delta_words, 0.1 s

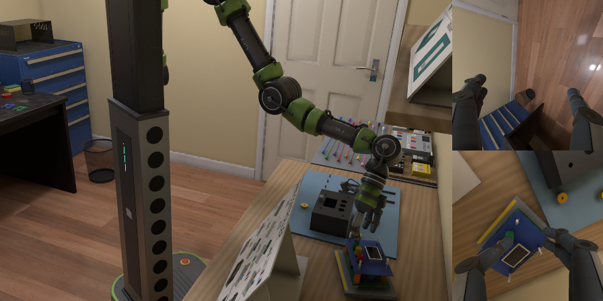R 400 662 957, 6 100 5, 70 -8 71, 47, tips 0 -32 143, 12 33 147, -12 32 147. L -419 705 2119, 19 74 65, -26 67 -69, 126, tips 0 75 145, 12 -74 147, -12 -74 147. Base. Camera 1620, 1 41 91, 100 -3 0

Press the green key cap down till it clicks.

R down 15 away 3 tipaway 2 tipright 1 open 5t500495504i500500500m500500500 L right 1 up 2 near 1 tipaway 0 B500500500
